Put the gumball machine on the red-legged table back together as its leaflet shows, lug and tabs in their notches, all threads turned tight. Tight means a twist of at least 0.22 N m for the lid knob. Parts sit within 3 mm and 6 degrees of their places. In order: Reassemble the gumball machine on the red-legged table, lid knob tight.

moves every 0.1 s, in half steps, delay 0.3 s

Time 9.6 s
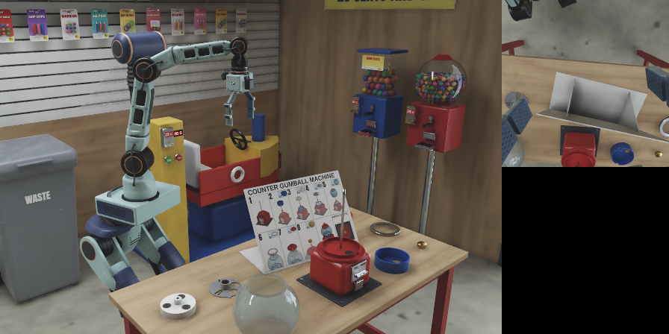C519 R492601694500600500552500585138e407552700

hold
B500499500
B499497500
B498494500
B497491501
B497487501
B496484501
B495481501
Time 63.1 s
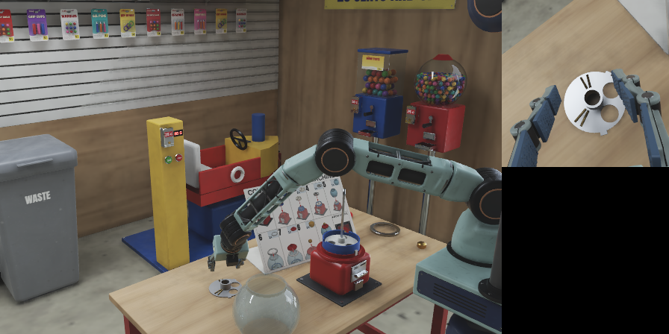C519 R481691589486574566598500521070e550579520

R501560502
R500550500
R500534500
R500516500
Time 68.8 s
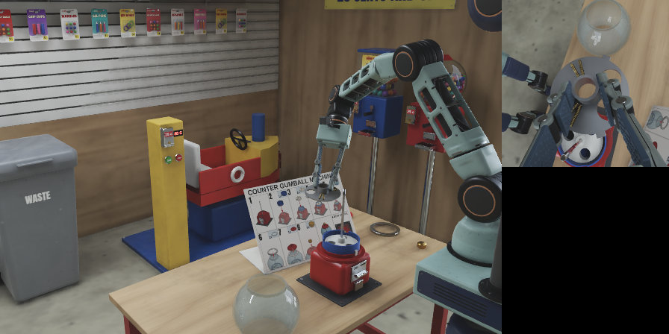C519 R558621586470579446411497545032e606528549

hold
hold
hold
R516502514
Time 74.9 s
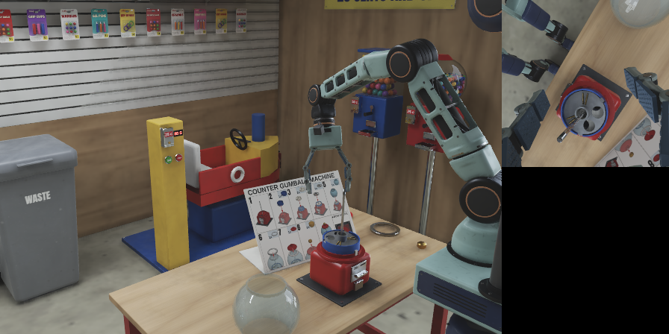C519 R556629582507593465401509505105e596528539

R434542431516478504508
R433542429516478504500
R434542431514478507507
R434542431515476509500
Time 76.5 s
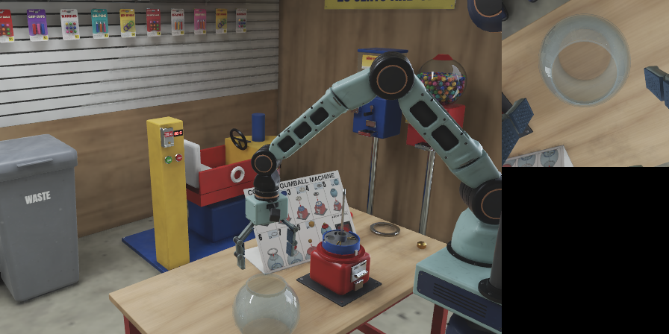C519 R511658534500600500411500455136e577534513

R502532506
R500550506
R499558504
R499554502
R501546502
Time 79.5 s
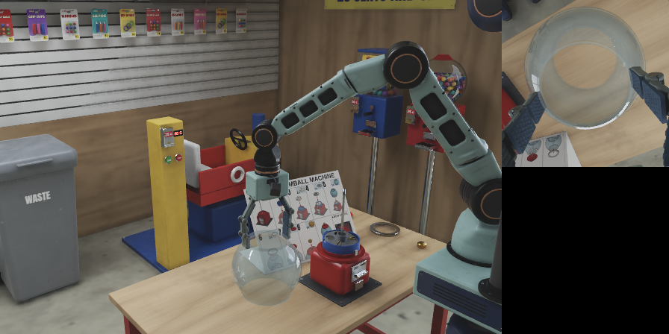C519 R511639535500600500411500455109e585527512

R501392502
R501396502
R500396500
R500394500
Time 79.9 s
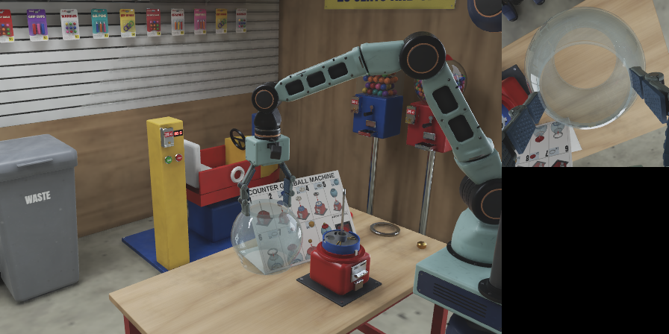C519 R511613535500600500411500455109e594522511

R500396500500498500500
R498396501
R500408500
R499422498
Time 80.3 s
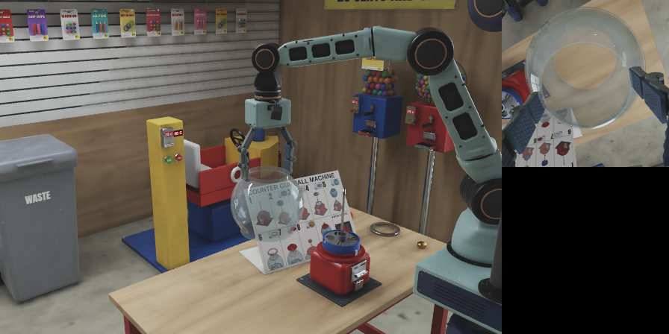C519 R511593535500600500411500455109e596521511

R499442498
R500464500
R500482500
hold
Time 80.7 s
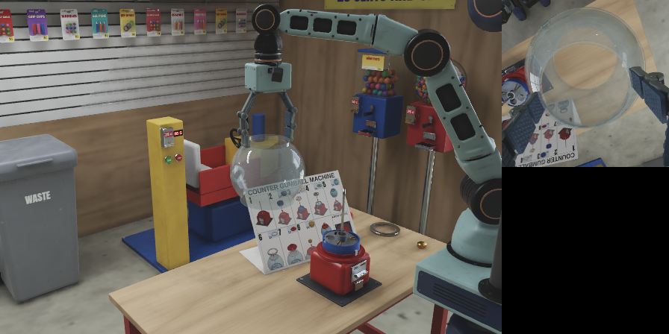C519 R511571535500600500411500454109e593522512

R500498500
hold
hold
B500498500
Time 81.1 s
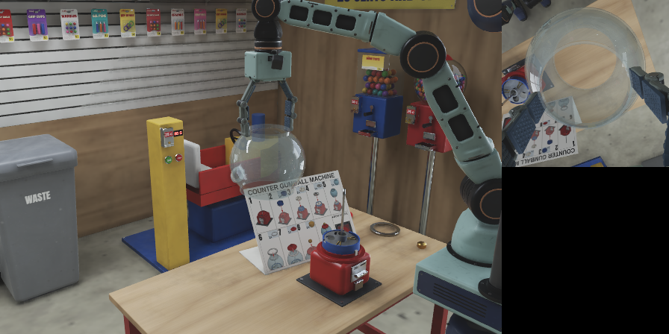C519 R511568535500600500411500454108e592523512

B500494500
B500489500
B500485500
B500482500
B500478500
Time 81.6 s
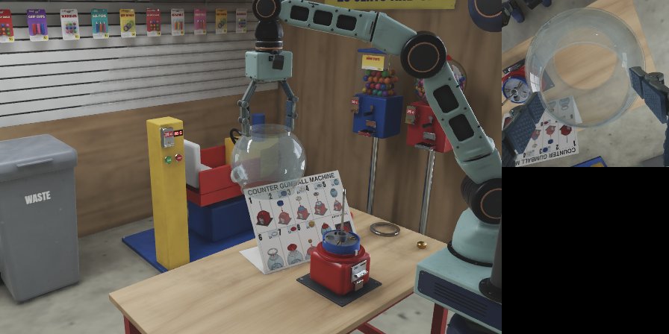C519 R512568536500600500411500454108e593523513

B500474499
B499471499
B499469500
B500466500
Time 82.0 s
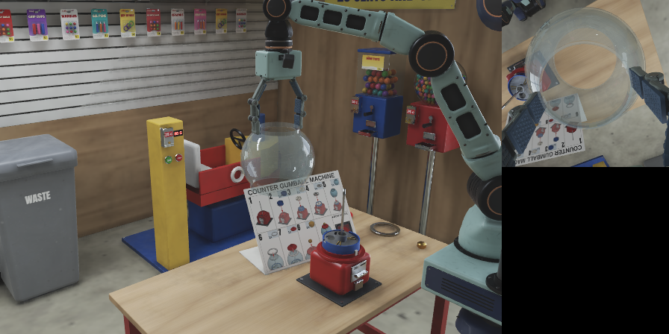C519 R520568542500600500411500455108e601523520

B500464500
B500463499
B500463499
B500462499
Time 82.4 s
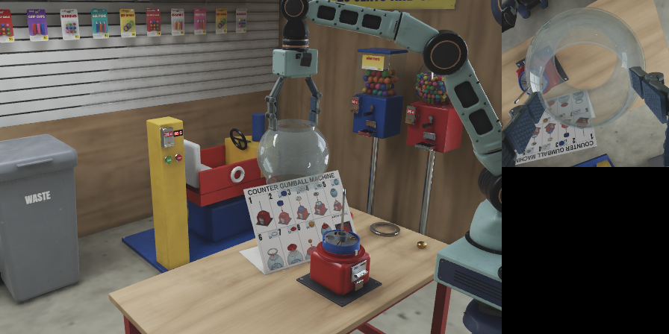C519 R530568550500600500411500455108e610523526

B499462500
B499463500
B500464500
B500465499
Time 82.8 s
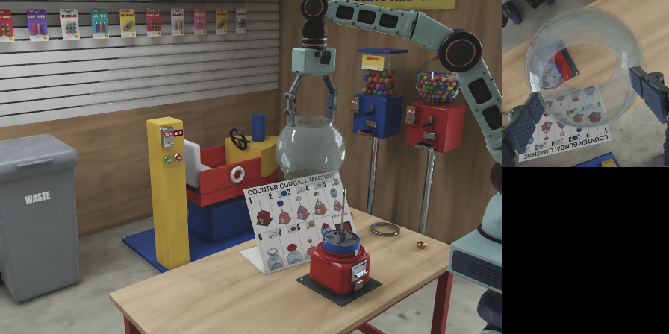C519 R545568562500600500411500455108e626523539

B500467499
B499471500
B500473500
B500476500
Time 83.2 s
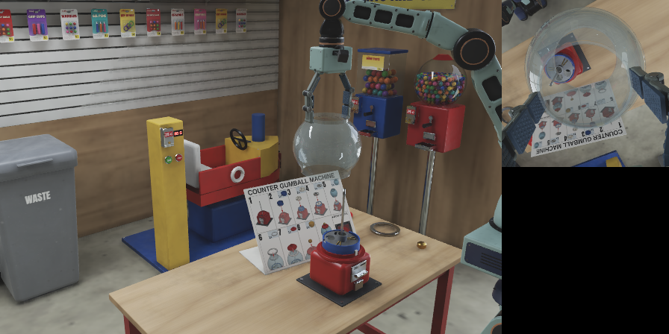C519 R557568572500600500411500455108e638523549

B500480500
B500484500
B500487500
B500491500
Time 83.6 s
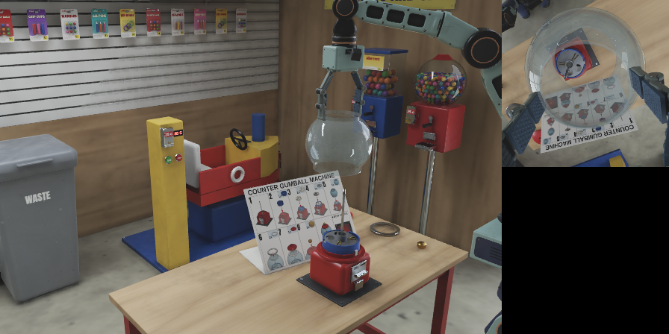C519 R565568579500600500411500455108e646523555

hold
hold
hold
hold
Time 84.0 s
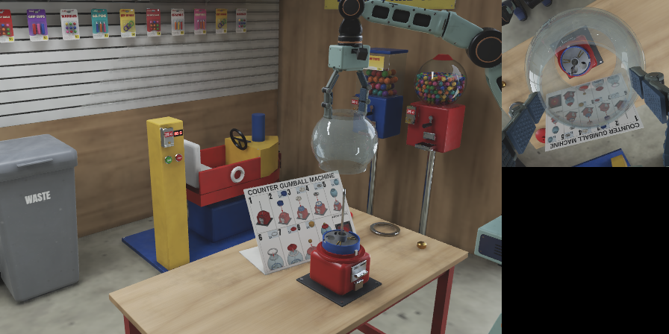C519 R568568581500600500411500455108e649523558

hold
R507508517500504500500
R513520534500508500500
R520536553498512501500
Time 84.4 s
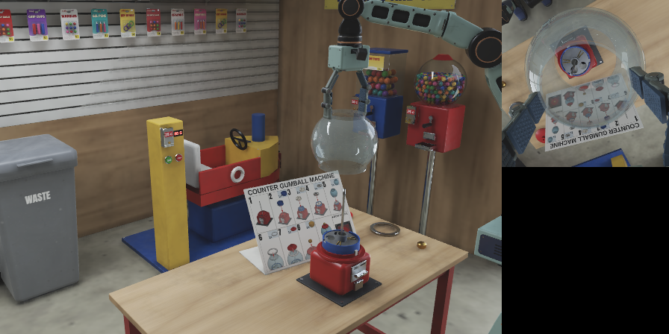C519 R568568581500600500411500455108e649523558

R522550560500516500500
R521558555500516500500
R515558541500514500500
R512546528502510499500
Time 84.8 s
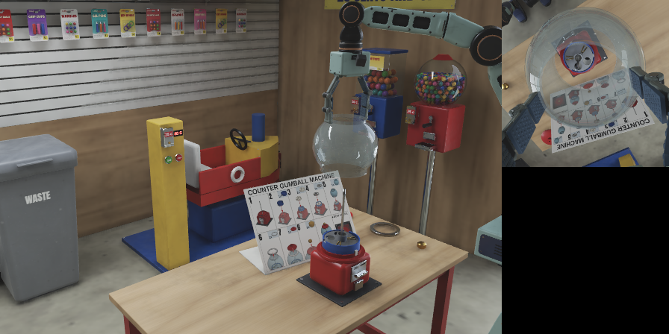C519 R571576591500600499407500463108e652521560

R507530517502506499500
R503514505
R501504502
hold
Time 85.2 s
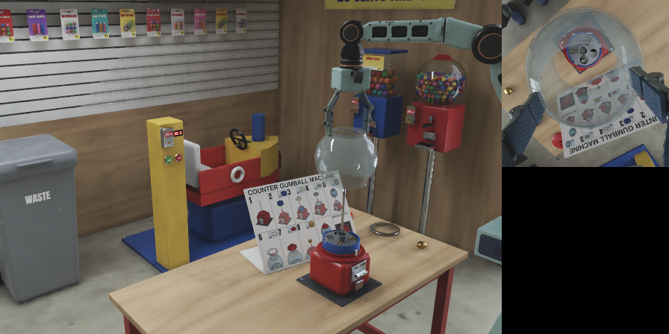C519 R574586597500600500405500470108e653521561

hold
R503520503
R504544507499500498500
R503568505
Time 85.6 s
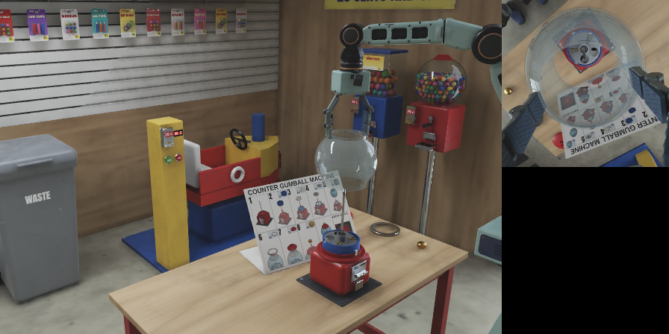C519 R574587598500600500404500470108e653521561

R501586502
R500594500
R502598499
R500596500
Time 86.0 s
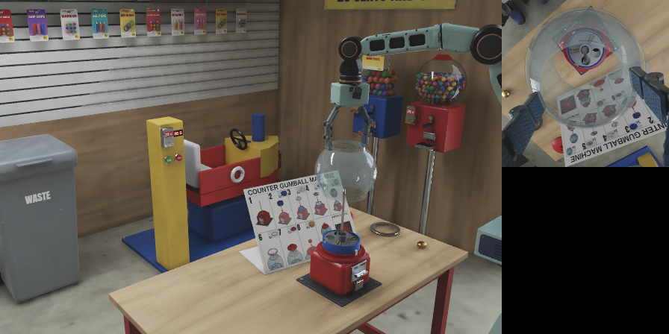C519 R574599599501600500404501470108e653521561

R500598500
R500592500
R501582498
R501558498
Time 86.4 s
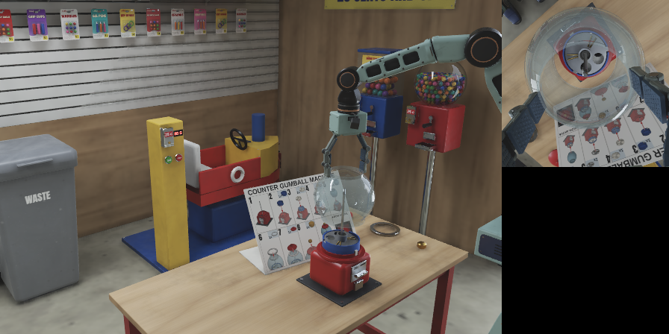C519 R574623599501600500405501470108e648524563

R502538499
R500516500
R500504500
hold
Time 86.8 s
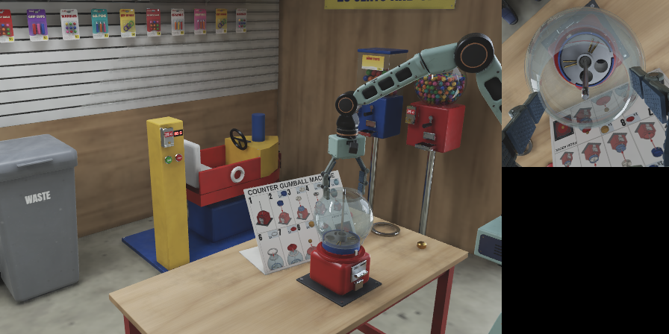C519 R574637599501600500404501470108e644527564

hold
R501506502
R501512502
R501516502
R498514501
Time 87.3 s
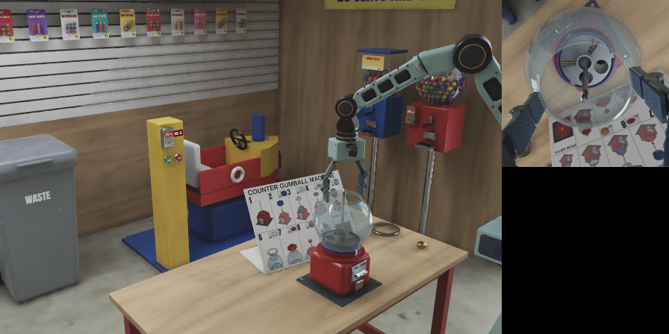C519 R574638599501600500405501470108e643527564

R500514500
R500514500
R500516500
R500514500
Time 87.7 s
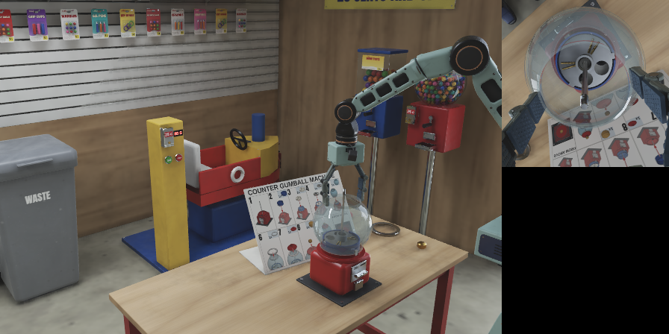C519 R574642599501600500405501470108e642528565

hold
hold
R500504500500500500525
hold
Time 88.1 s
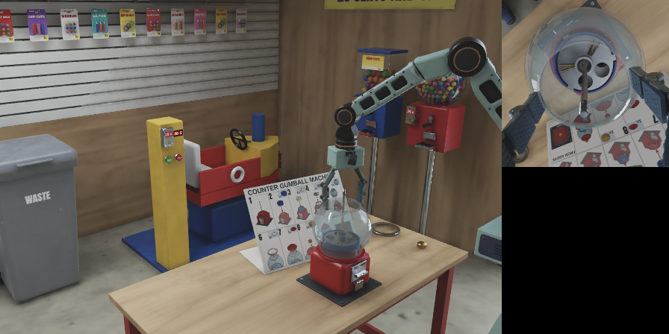C519 R574644599501600500405501470108e641529565

hold
hold
hold
hold
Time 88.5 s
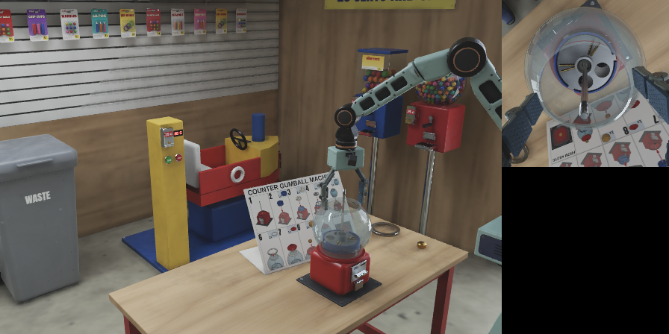C519 R574645599501600500405501470127e641529566

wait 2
R500478500
R500452500
R501426502
R500410500
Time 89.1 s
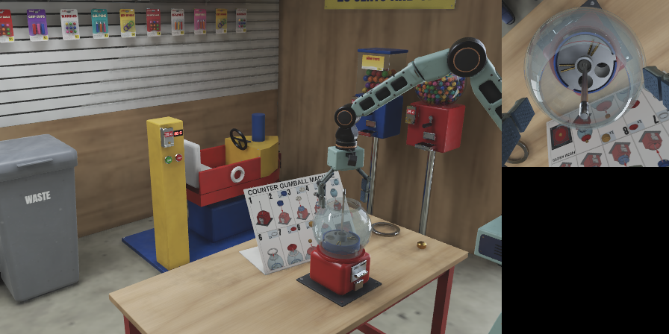C519 R574644599501600500405501470134e641529565

R500400500
R500394500
R500392500
R500394500
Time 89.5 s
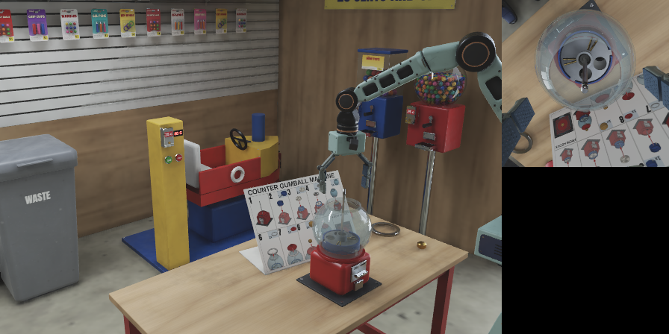C519 R574627599500600500405500470134e648524563

R500404500
R500416500
R500440500
R500462500
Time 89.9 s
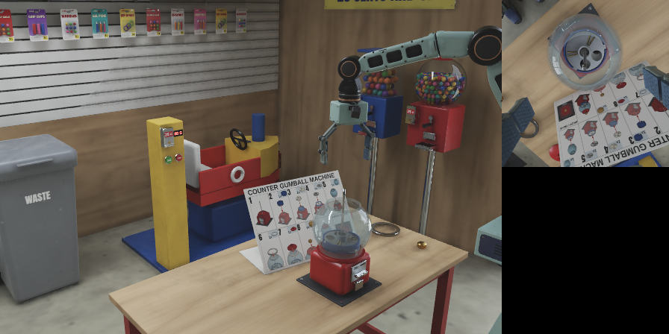C519 R574604599500600500404500470134e653521562

R498482501
hold
hold
hold
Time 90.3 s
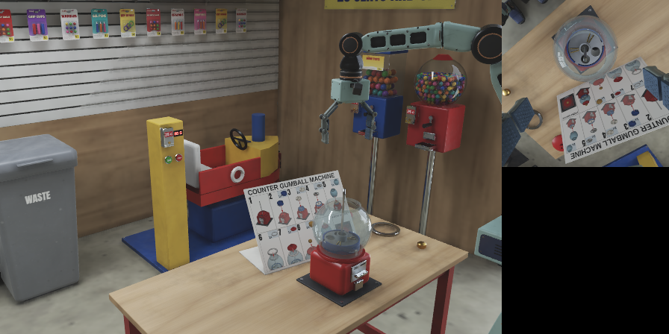C519 R574592599500600500404500470134e653521562

hold
R502508499e497508495
R500518500e497518495
R500530500e498532499
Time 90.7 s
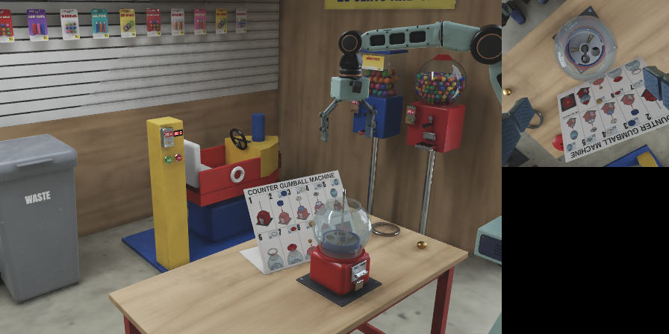C519 R574592599501600500404500470134e653521562

R501542502e500540500
R500552500e500544500
R499552498e500542500
R500546500e500542500
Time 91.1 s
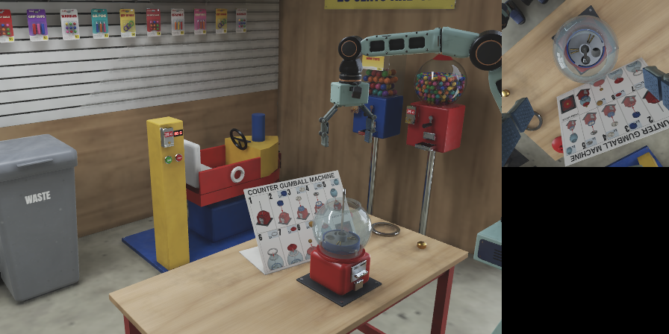C519 R574599599501600499404501470134e653527561

R501540502e500542500
R500540500e500542500
R500542500e500542500
R500540500e500542500
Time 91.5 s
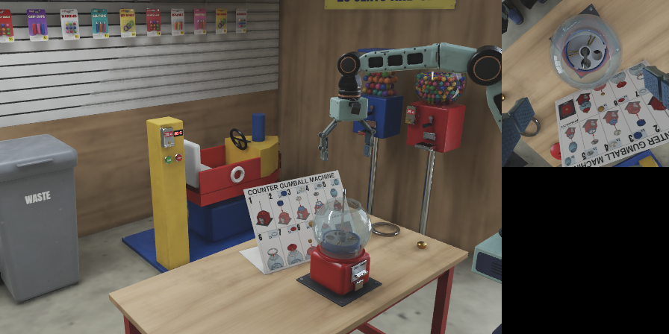C519 R574609599501600500404501470134e653536561

R500544500e500542500
R500542500e500542500
R500542500e500542500
R500538500e500542500
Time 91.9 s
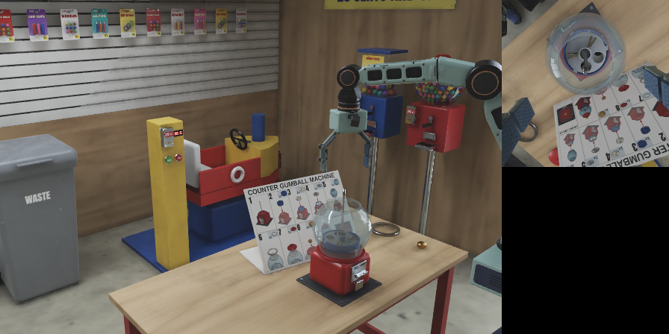C519 R574618599501600500404500470134e653545561

R500540500e500542500
R500540500e500542500
R500532500e500542500
R500518500e500530500
